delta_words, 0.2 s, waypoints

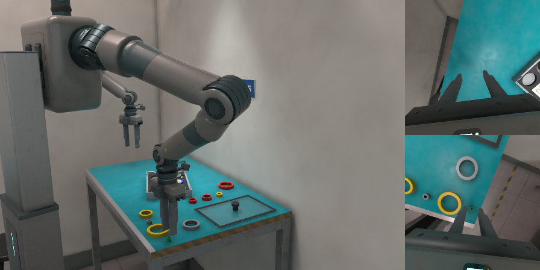R -115 565 1087, 1 100 0, 65 -1 -76, 34. L -387 483 1889, 0 100 0, 84 0 -55, 64. Camera 612, 0 22 98, 100 1 0

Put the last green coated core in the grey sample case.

R left 3 down 19 away 1 close 1 L right 0 tipaway 0
